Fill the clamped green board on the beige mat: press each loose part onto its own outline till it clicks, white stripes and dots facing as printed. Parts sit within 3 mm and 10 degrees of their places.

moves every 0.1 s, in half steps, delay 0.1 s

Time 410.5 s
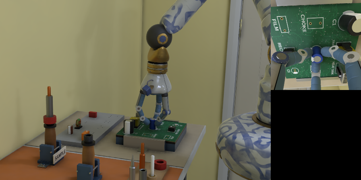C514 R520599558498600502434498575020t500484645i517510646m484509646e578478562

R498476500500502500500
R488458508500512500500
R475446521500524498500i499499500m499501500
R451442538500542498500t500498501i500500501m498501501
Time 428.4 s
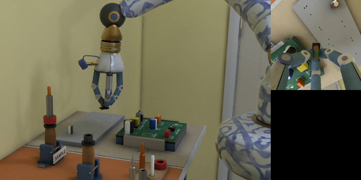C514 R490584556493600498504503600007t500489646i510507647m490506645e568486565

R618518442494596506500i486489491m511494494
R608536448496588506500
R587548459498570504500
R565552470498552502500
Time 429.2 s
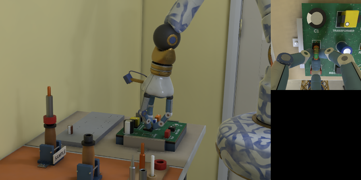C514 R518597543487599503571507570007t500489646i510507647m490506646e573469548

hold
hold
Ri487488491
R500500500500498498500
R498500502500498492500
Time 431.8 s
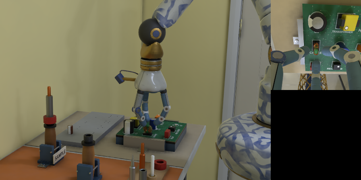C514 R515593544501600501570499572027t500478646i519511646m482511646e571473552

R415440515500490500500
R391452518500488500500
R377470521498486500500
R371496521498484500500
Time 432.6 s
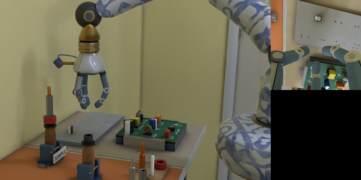C514 R467588552502600499554500584028t500477646i519511646m481511646e543500557

R434562510502492502500
R462548507
R484534503502498504500
R496518500
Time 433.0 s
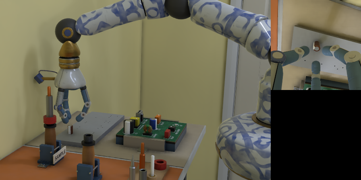C514 R457598553501600499551500586028t500477646i519511646m481511646e535511555

hold
hold
hold
R500512502t500502500i498499500m501499500
R498524502500502500500t500505500i496498500m503498500
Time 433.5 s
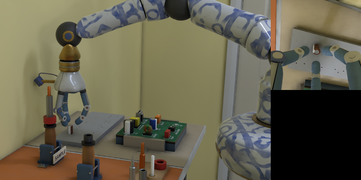C514 R457599553501600500551500586028t500478646i519511646m481511646e535512555

R498526502
R500518500t500505500i496498500m504498500
R502510500t500505500i496498500m504498500
Ri496498500
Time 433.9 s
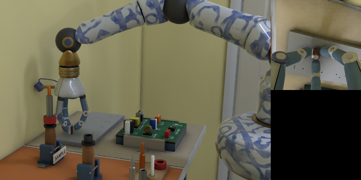C514 R457603553501600500552500586018t500483646i515509646m485509646e534514555

Rt500505500i496498500m504498500
R500498500t500505500i498499500m504498500
R500490500t500507497i491494495m509495496
R502480500500498500500t500521487i473484479m526484480
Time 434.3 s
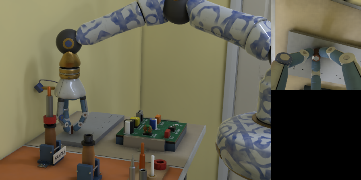C514 R457604553501600500552500586013t500487647i513508647m487508647e534514555

R508466502500490500500t500527480i466480469m533480470
R518456503500480500500i467481471
R530452505500468500500t500525482m532482472
R538452507500456500500t500524483i468481472
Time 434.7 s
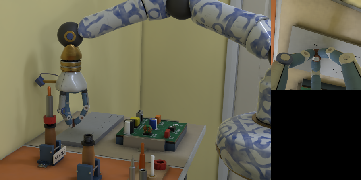C514 R460596554500600500543500590009t500489645i511507645m489507646e538508557

R548464510500446498500t500526482i466480470m533481470
R556476512500436498500t500529479i463478464m536479464
R564490512500426500500t500532475i460477458m539477458
R570496511500420500500t500533473i459476455m540477455
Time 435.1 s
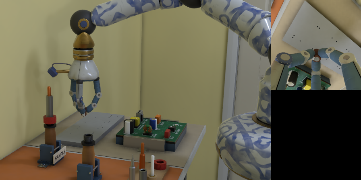C514 R470589556500600500502500600008t500489645i511507645m489507645e549501564

R577500513500414498500m540477456
R581500515500410498500
R585500515498406498500
R587498515498402498500
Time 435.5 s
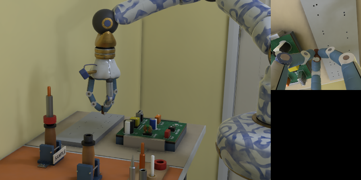C514 R487589559500600501443499582008t500490645i511507645m489507645e564498572

R587500515500400498500
R589500515500400498500
R587500515500402498500
R585500515500404498500e583514523
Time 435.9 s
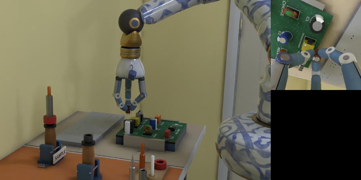C514 R505589562500600500403500524008t500490645i511507645m489507645e582497578

R581500515500408498500e583518521
R577500515500412498500e579516515
R571500513500418498500e572514509
R566504512500424498500e568516505
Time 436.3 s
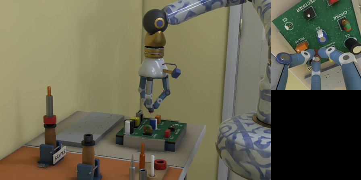C514 R521589565500600500409500459008t500490645i511507645m489507645e599501581

R558512508500434498500e558518504
R550520508500442498500
R540528507500454498500
R532532507500464500500
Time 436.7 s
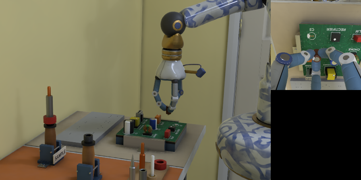C514 R533592567500600500436500423008t500490645i511507645m489507645e610505582

R520526503500478500500t500532474i459477455m540477455
R510518502500488500500t500528479i462479463m537479463
R504510500t500523485i466482472m533482472
Ri467482472m532482472
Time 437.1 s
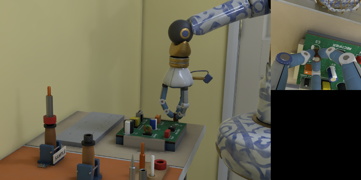C514 R537597568500600500449500414008t500490645i511507645m489507645e612507582

hold
hold
R498506502496496500500
R498512502494492502500e502504502
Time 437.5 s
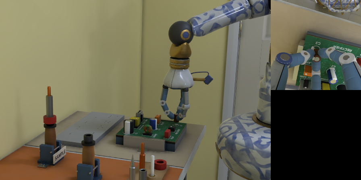C514 R537597568500600500448500414008t500489645i511507645m489507645e612507582

R500516502e498496498
R500518500e494492498
R500522500e492502502
R500530500t500527482i464481467m536481467e492512506
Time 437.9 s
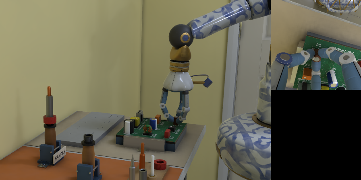C514 R537600568499600497452497413008t500489645i511507645m489507645e612507582

R500532500t500531476i462478461m537478462e492514506
R500528500t500533473i459476456m540476457
R500516500i460476457m539477458
R500504500i460476458m539477459
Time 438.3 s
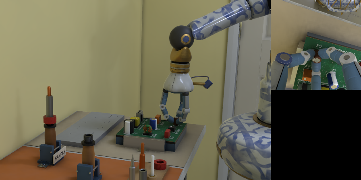C514 R537601568499600497452497413008t500490644i511507644m489507644e611506582

R500502500
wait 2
R500502500t500518489i475486483m524486483
Rt500499500i499500500m501500500
R500500500i501500500m499500500
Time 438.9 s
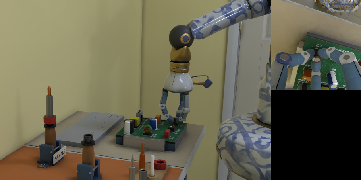C514 R537600568499600497452497413010t500489645i512507645m488507645e612506582

Rt500499500i501500500m499501500
Rt500499499i501500499
R500498500m500500499
R500488500i500500499
R500480500
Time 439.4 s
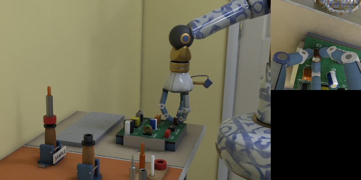C514 R537600568499600497451497413014t500486644i514508645m486508645e612506582

R500474500
R498474500i499500500
R500480500t500498501i501501501m499500501
R500486500t500496502m498501502
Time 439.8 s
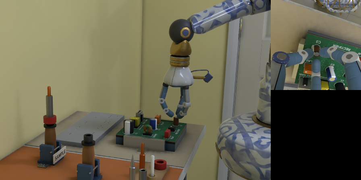C514 R537595568499600497451497413014t500486644i514508645m486508644e613503581

Rt500495502i502501501m498501502
Ri502501501m498501501
Rt500498501i502501501
hold
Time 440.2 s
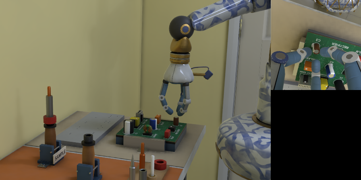C514 R537594568499600497451497413021t500481646i516509646m484509646e613502580

R498498498t500502500i499499500m502499500
R490494488500502500500t500505500i496498500m504498500
R477490477500508500500
R458488460500514500500t500504500i496498500m504498500
R444490444502520498500t500504500i496498500m504498500
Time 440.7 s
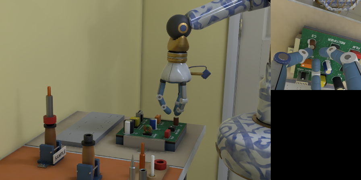C514 R532592563499600497447497415013t500486646i513507646m487508646e607500580

R435494432502524498500t500504500i496498500m504498500
R433498430502526498500t500504500i496498500m504497500e408492495
R438504434500524500500t500504500i496498500m504497500
R446508444500520500500t500504500i496498500m504497500
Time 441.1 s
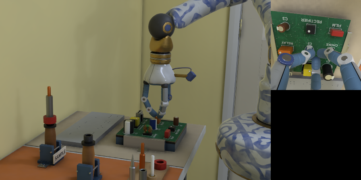C514 R519592550501600499433500426003t500491646i508505647m492505647e588498579

R463508461500512500500t500504500i496497500m504497500
R481508481500506500500t500501499i499499499m502499499
R494514492t500504498i495497497m506497497
R498518498t500505498i494497497
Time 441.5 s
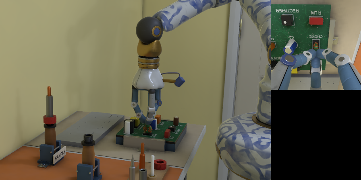C514 R514593544501600500428500430000t500492647i507504647m493504647e581498578

R500524500m506497497
R500530502t500507497i492495495m508495495
R498530500i491493494m509494494
Ri490492494
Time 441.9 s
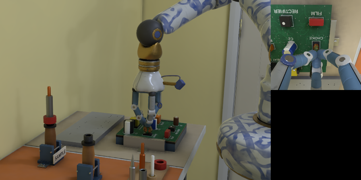C514 R514595544501600500428501430000t500494645i507506647m494505647e579499578

R496518498i492493495m508494495
R496506498
R498496498t500506498i490493495m509493495
R500488498500502502500t500508497i489493494m510493494
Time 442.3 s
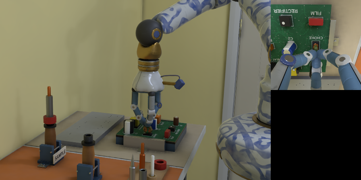C514 R514595544501600500428501430000t500493646i507505647m494504647e580499578

R510484498500512502500i489493494m511494494
R522486495500522500500t500508496i489493493m511493493
R538490489500536500500t500509495i488493492m512493492
R548494486500548500500t500510494i487492491m514492491e534472491
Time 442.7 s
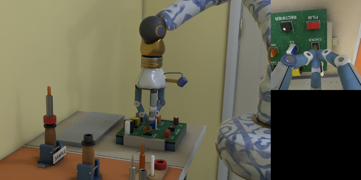C514 R518592543501600500418501442000t500494647i506504647m494504647e584494576

R551504484500552500500t500511494i486491491m515491491
R548516486498548500500t500511494i485491490m515491490
R534522489498534500500t500512493i484490489m516490489
R520520495500520500500t500507497i491494495m509494495
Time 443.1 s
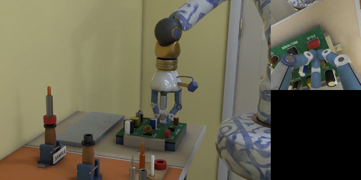C514 R528594540500600500404500472000t500494646i506504647m494503647e589490574

R508520498500510498500t500503498i496497497m505498497
R502520500t500502498i497497497
R500522500t500503498i496497497m505498497
R500530500t500517490i479488485m521488485
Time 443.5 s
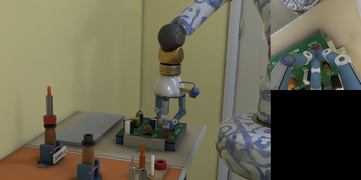C514 R529597540500600500403500476000t500493646i507504646m494504646e587490574

R500530500i478487484m522488484
Rt500518490i478487484m522487484
R498518500t500519489i477486483m523486483
R498508500m524486482
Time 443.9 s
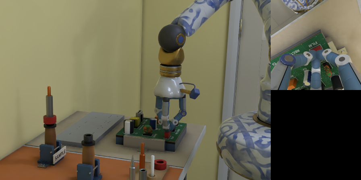C514 R529597540501600500403501476000t500494645i505504645m495503645e587490574

R498498500t500520488i476485481m525485481
R498490500i475485480m526485480
R502488510t500521486i474485478m527484478
R507488522t500522486i473484478m528484477
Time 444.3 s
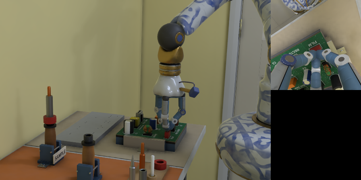C514 R529596540501600500403501476000t500494646i505503646m495503646e589490574

R511492536t500523485i472484476m528483475
R514494546i472483475m529483474
R516504547t500524483i471483474m530483473
R514512546t500525483i470482473m531482472
